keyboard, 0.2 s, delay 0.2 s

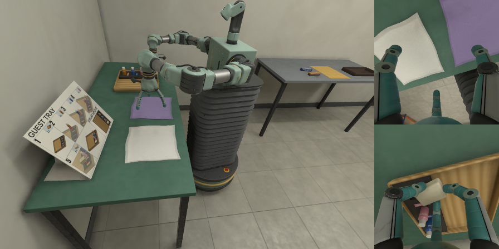R -233 619 1443, 0 100 0, -58 0 -81, 39, tips 0 -32 146, 19 11 146, -24 14 146. L -164 546 840, 0 100 0, -27 0 96, 142, tips 0 82 147, 71 -41 147, -71 -41 147. Base. Camera 715, 5 64 77, 100 -7 0

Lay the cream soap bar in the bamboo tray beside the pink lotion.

R> a11 f4 w18 e5 x15
